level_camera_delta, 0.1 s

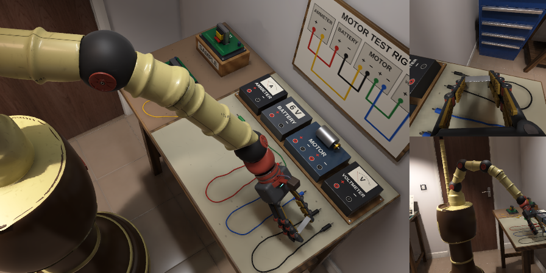R 256 946 351, 53 70 -48, -67 0 -74, 58. Camera 1851, -1 83 56, 100 1 0

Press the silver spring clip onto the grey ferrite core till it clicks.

R485466525500492500489
